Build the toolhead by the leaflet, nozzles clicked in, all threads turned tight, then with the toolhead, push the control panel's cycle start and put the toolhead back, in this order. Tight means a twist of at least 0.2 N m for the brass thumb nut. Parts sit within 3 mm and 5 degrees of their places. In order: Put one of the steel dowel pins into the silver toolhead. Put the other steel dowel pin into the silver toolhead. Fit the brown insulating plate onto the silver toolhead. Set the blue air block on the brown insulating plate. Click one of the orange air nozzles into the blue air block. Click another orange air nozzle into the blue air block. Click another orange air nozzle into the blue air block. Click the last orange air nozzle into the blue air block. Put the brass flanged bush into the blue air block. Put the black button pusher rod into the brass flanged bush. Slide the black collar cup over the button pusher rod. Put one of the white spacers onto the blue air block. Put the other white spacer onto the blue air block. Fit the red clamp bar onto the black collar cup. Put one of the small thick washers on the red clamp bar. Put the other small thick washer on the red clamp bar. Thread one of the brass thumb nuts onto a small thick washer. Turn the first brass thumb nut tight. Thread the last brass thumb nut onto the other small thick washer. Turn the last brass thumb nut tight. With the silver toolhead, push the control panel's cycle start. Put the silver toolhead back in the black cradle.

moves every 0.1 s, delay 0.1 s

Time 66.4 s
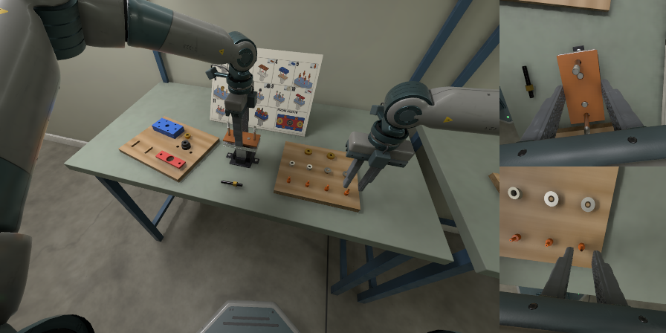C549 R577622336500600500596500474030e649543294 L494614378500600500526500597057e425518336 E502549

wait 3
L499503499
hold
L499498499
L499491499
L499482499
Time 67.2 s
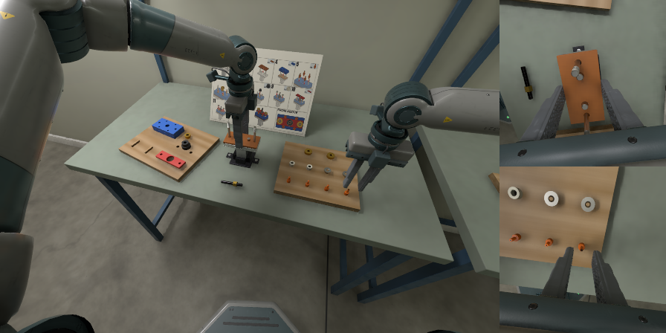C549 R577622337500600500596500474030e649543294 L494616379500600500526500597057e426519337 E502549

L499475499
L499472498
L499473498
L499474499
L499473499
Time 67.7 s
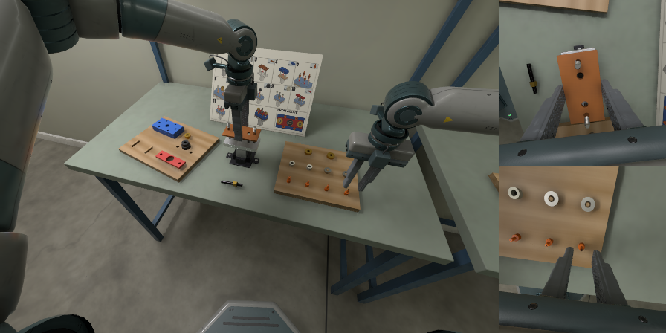C549 R577622336500600500596500474030e649543294 L494607378500600500526499597057e425515335 E502549

L499473499
L499473499e504487495
L499478499e504490496
hold
hold
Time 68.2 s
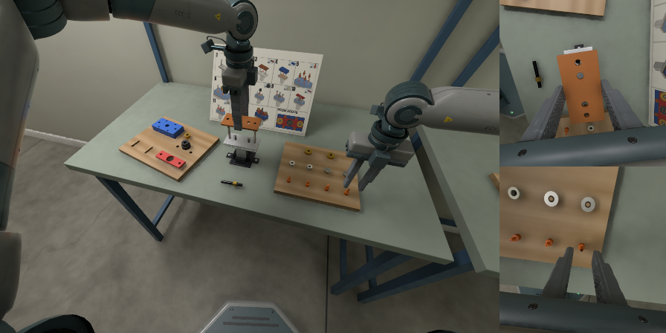C549 R577622336500600500596500474030e649542294 L494597378500600500526500597057e424509332 E502549

hold
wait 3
L498498499
hold
hold
L498503499500501500500
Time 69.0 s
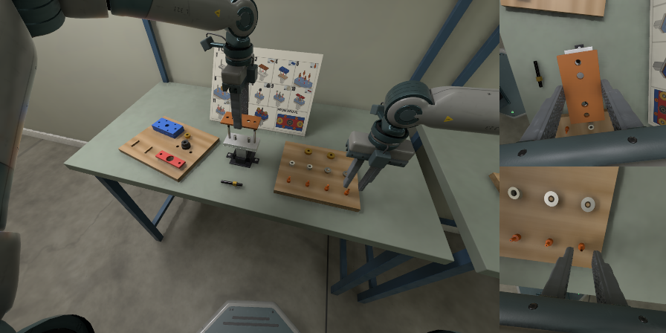C549 R577622336500600500596500474030e649542294 L494596378500600500526500597057e424508332 E502549

L498507499
L498510498
L498511499
L498516498
L499522499
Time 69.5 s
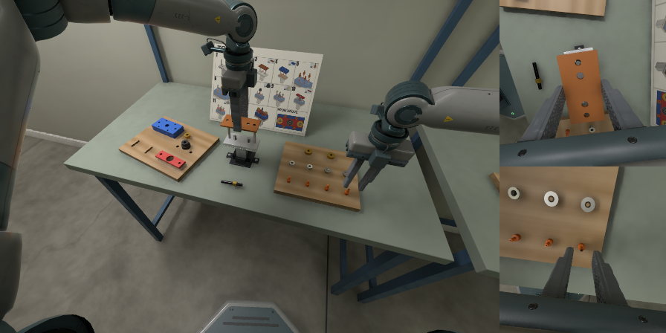C549 R577622336500600500596500474030e649542294 L494599378500600500527500596057e424510333 E502549

L499527499
L499529499
L499529499
L499529498
L498524499
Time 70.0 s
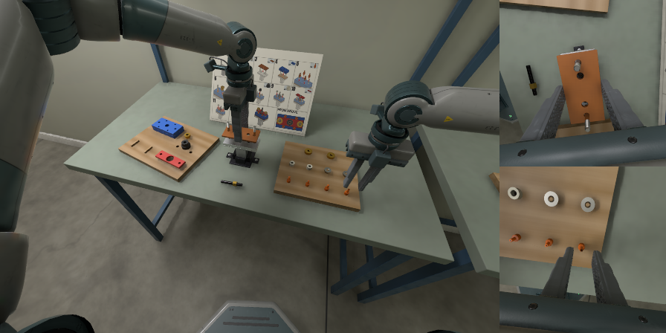C549 R577622336500600500596500474030e649542294 L494610378500600500527500596057e424516335 E502549

L498518499
L499510499e505505503
hold
hold
hold
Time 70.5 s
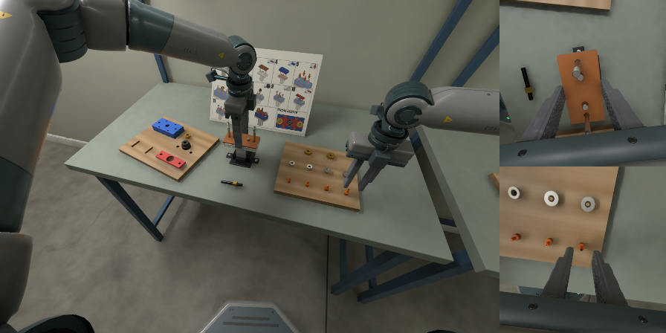C549 R577622337500600500596500474030e649543294 L494616379500600500527500596057e425519337 E502549

hold
L498495499
L498487499
L498479499
L499472499
L499471498
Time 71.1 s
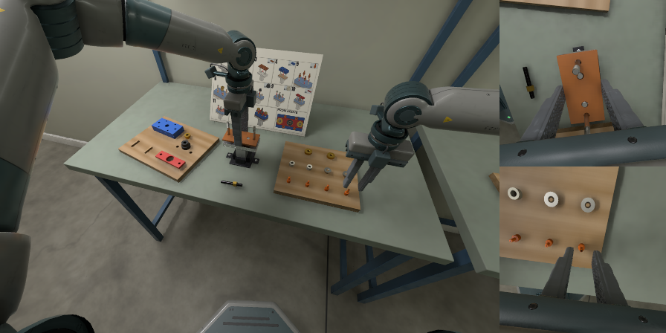C549 R576622336500600500596500474030e649543294 L494612378500600500527500596057e425517335 E502549

L499473498
L499474499
L499474499
L499473499
L498475499
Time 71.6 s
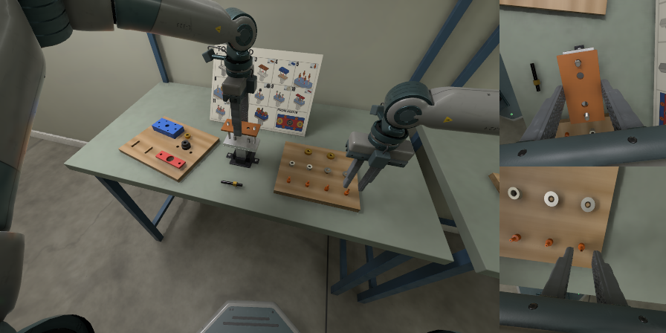C549 R577622336500600500596500474030e649543294 L494602378500600500527500596057e424512334 E502549

L499481499
hold
hold
hold
L499499499
hold
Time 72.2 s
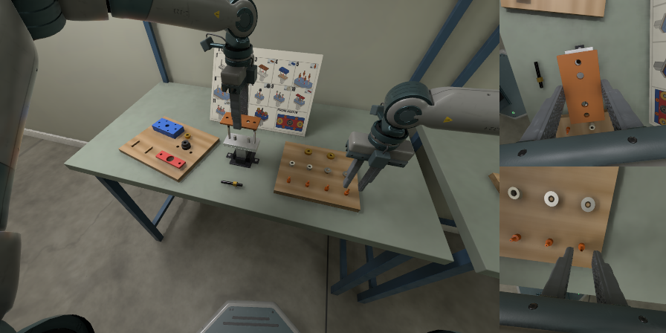C549 R577622336500600500596500474030e649543294 L494596378500600500527500596057e424509332 E502549

L499501499
L499505499500499500500
L499508499
L499510499e504505503
L499513499e504506503
L499519499
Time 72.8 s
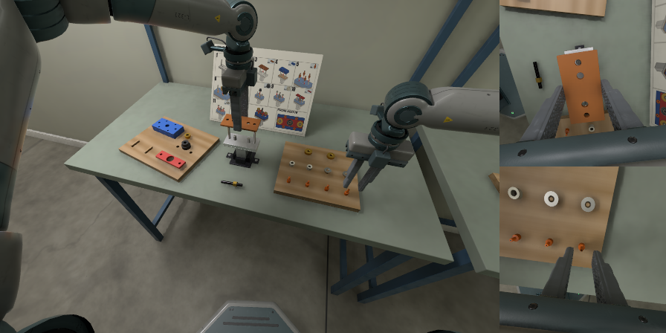C549 R577622336500600500596500474030e649543294 L494598378500600500526500597057e424510333 E502549

L498525499
L499528499
L499529499
L499529499
L498526499
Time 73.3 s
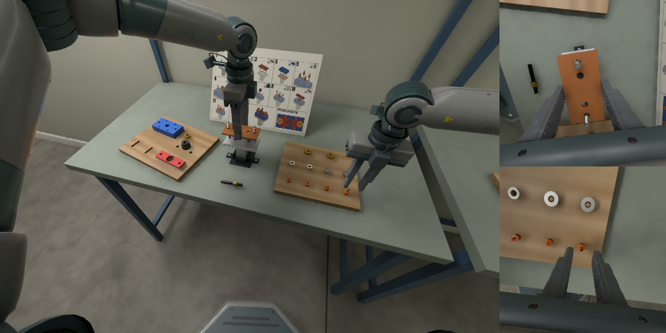C549 R577622336500600500596500474030e649542294 L494607378500600500526500597057e425515335 E502549

L498521499
L498515499
hold
hold
hold
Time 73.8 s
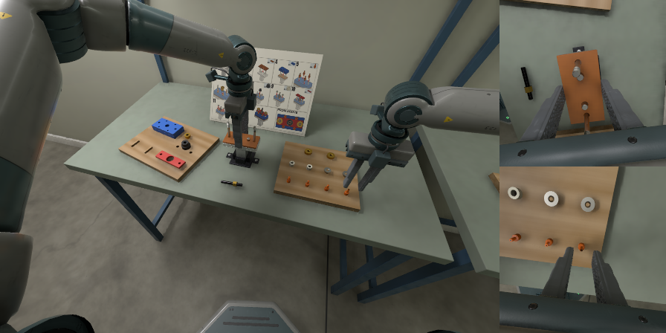C549 R576622337500600500596500474030e649542294 L494616379500600500526500597057e425519336 E502549

hold
L499503499500500500519
hold
hold
hold
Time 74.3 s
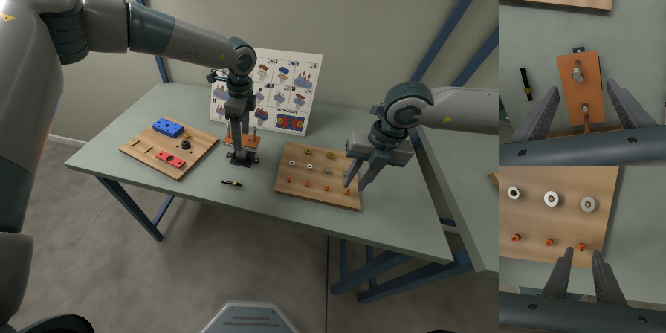C549 R577622337500600500596500474030e649542294 L494617379500600500526500597076e425520336 E502549

L498490498500500500500
L497477499
L486471505500501500500e492487494
L469475513500502500500
L452485521500504500500
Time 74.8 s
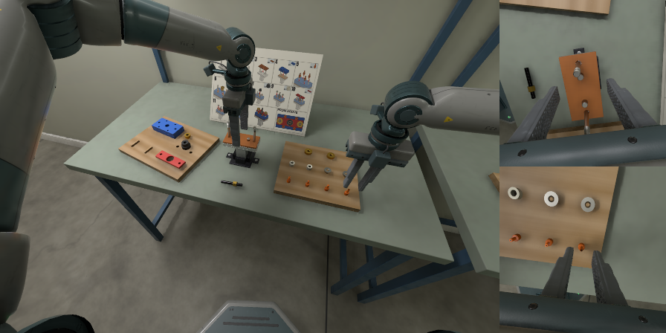C549 R576622336500600500596500474030e649542294 L492611379500600500527500596076e424517335 E502549

L442493525500505500500
L438497528500505500500
L437499527500505500500
L437500527500505500500e471512495
L437500527500505500500
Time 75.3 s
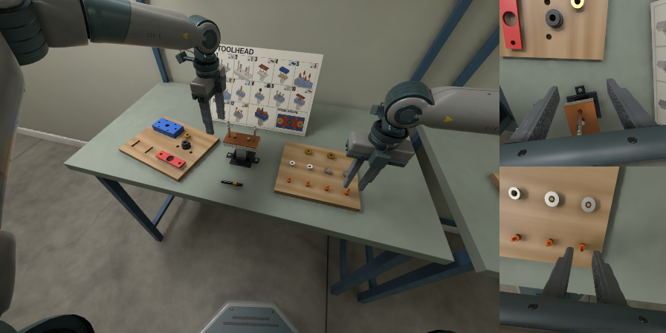C549 R577622336500600500596500474030e649542294 L470608390500600500533500594076e411519333 E502549

L437499528500504500500
L437499528500504500500
L438499528500505501500
L437500527501505501500
L438500527501505501500e491514500
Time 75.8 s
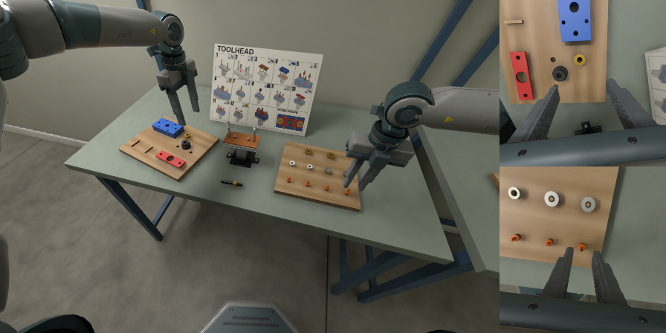C549 R577622336500600500596500474030e650542294 L445608401500600499539501592076e400524330 E502549

L437501527501505500500
L442510526500505500500
L449523523500505500500
L462534516501504501500
L476539509501503501500
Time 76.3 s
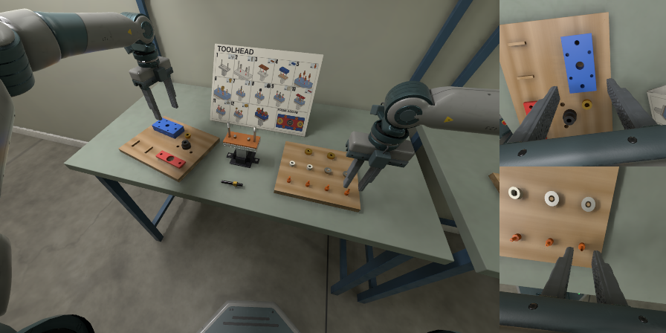C549 R577622336500600500596500474030e650542294 L421612412501600499546501589076e397531331 E502549

L488532504501502501500
hold
hold
hold
L500500498
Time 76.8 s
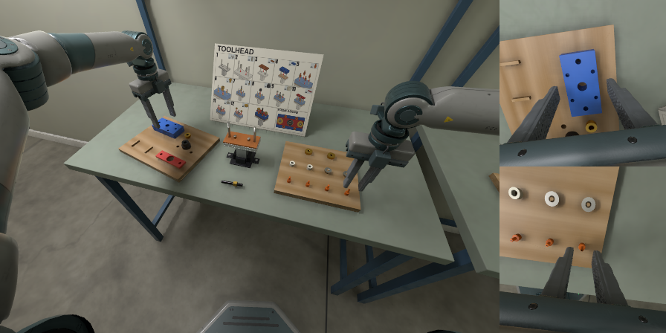C549 R577622336500600500596500474030e650542294 L417622414500600499548500588076e397539332 E502549

hold
L500501498
L500508498
L500515497501500500500
L500520497
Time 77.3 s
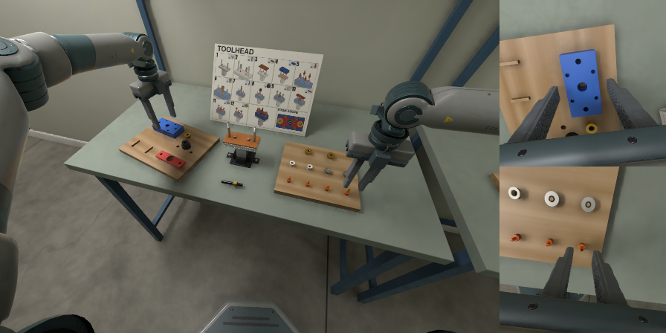C549 R577622336500600500596500474030e650542294 L417624414500600500548500588076e397539332 E502549

L500519497
L500516498
L500512498
L500507499
hold
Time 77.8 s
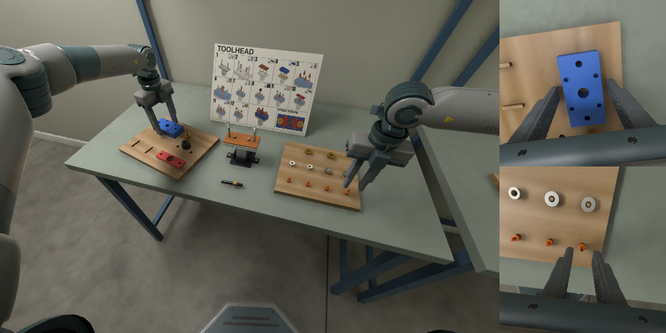C549 R577622336500600500596500474030e650542294 L417631413500600500548500588076e396543332 E502549

hold
hold
L500499499500500500460
L500499499500500500460
L500499499500500500460
L500499498500500500490
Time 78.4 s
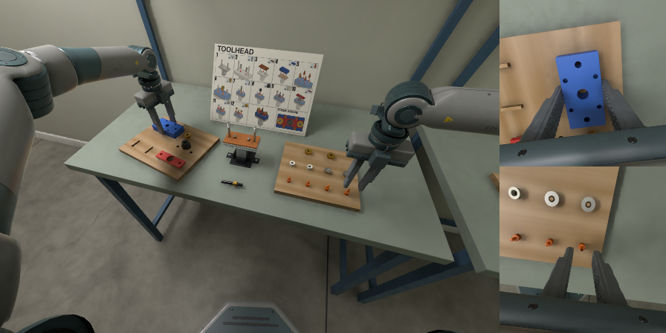C549 R577622336500600500596500474030e650542294 L417631413500600500548500588057e396543332 E502549

L500499498500500500490
L500499498500500500490
L499497498
L499488499
L500476499
L502459499500498500500e505479499
L504446497500497500500e505471498
L509437494500496500500
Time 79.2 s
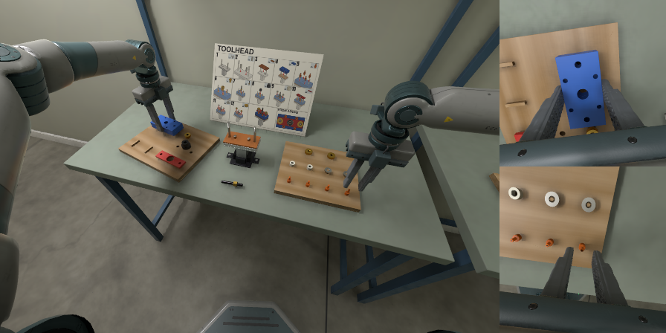C549 R577622336500600500596500474030e650542294 L417626413500600500547500588058e396540331 E502549

L517435491500496500500
L527439486500495500500
L537446481499495500500
L546457477499495500500
L553468474499495500500
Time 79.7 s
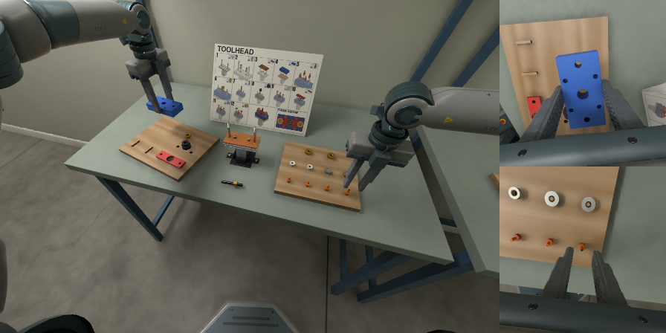C549 R577622336500600500596500474030e650542294 L425602410500600501542500591058e396526329 E502549

L558479471500495500500e515478499
L561488470500495499500e518481501
L562493469500496499500
L562496469500496499500
L562498469499496500500
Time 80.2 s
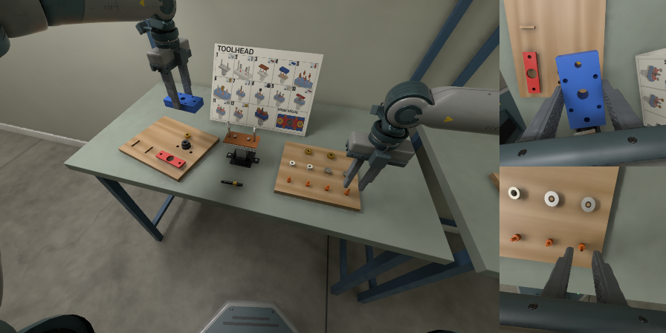C549 R577622336500600500596500474030e650542294 L448594399499600501535500594058e401516328 E502549

L562498470500496500500
L562498470499496500500e533490507
L562498470500496499500e535489507
L562498470500497499500
L560499470500497499500
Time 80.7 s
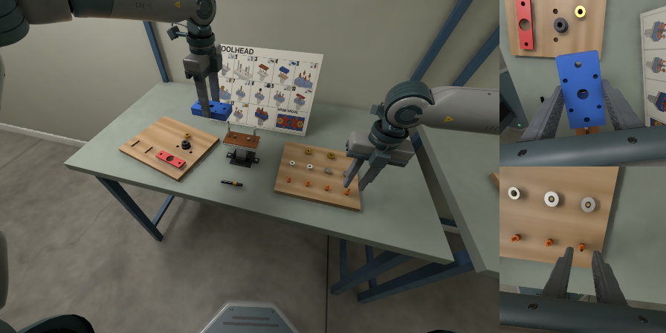C549 R577622336500600500596500474030e649542294 L470594389499600500530500595058e412511330 E502549

L551499474500497499500
L541498479
L524498487500498500500
L512498492
hold
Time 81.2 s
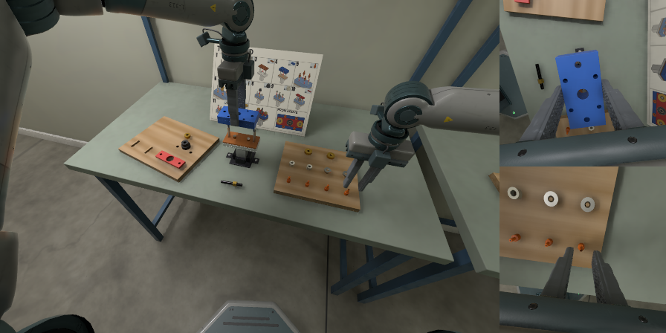C549 R577622336500600500596500474030e649542294 L492594379500600500526500596058e424508332 E502549

L500499498
hold
hold
L499502499500500499500
L498505500
L498508500
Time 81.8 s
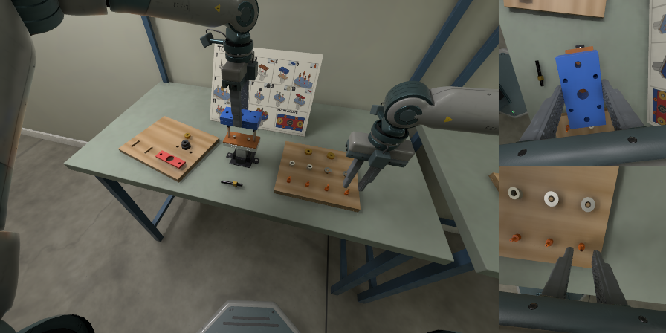C549 R577622336500600500596500474030e649542294 L494594378500600500526500597058e425508332 E502549

L498509500
L499514499
L499519498e503510505
L499524498e504512506
L499527499e504514506
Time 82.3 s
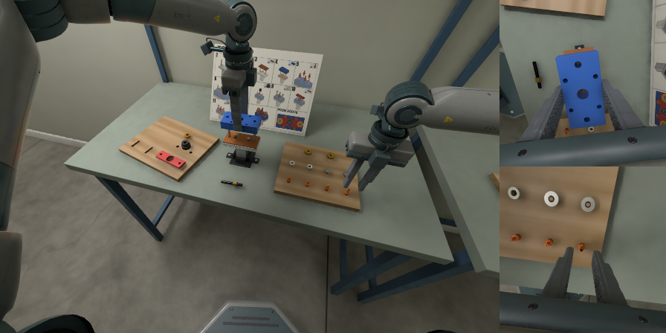C549 R577622336500600500596500474030e649542294 L494599379500600500526500597058e424511333 E502549

L499527499e504516507
L499525499e504516507
L499521499e503514506
L499516499e503511505
L499509499
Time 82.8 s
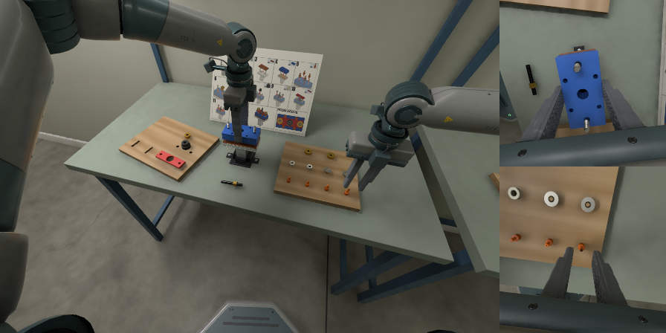C549 R577622336500600500596500474030e649542294 L494610378500600500526500597058e425516335 E502549

hold
hold
hold
L498502499500500500518
hold
